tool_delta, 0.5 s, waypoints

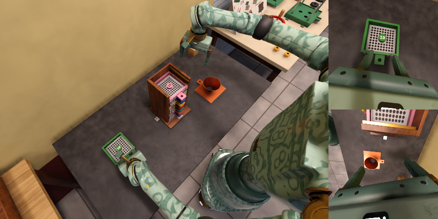R 130 596 585, 0 100 -1, -89 1 45, 110. L -188 838 193, -42 77 48, 76 1 65, 54. Base. Camera 895, -1 88 47, 100 1 0

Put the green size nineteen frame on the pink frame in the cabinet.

R500500500500500500500 L500500500 B503466545
